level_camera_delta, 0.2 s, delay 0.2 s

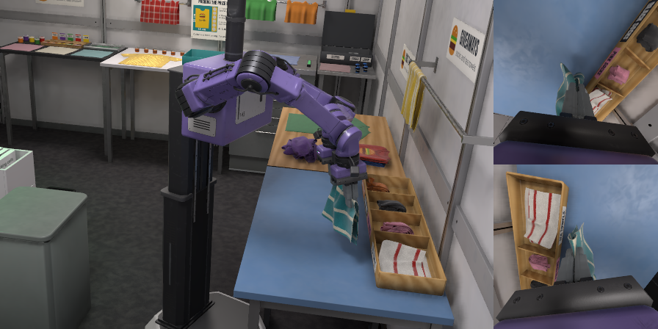R 358 709 1516, 21 98 -3, -95 20 -24, 6. L 328 697 1650, 19 98 2, 95 -19 23, 4. Base. Camera 1709, 2 37 93, 100 -6 0

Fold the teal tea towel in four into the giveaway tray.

R506497493500524496498 L535497497500524495501
